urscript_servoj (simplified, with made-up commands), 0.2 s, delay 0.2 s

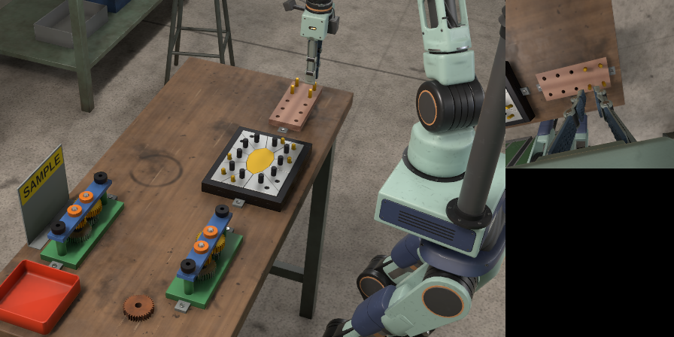R joints 42 24 16 108 -8 48 -33, 433 -220 89, 0 1 -100, 19 -98 -1, 21. Torso joints 346. Base. Camera -248 1374 1126, 37 -70 -62, -87 -49 3
servoj([0.7307, 0.4263, 0.2768, 1.8891, -0.1416, 0.8458, -0.5736])
rq_move(216)
set_torso([0.346])
set_base([0.000, 0.000, 0.0000])

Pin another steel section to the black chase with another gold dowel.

servoj([0.7262, 0.4279, 0.2748, 1.8971, -0.1467, 0.8336, -0.5688])
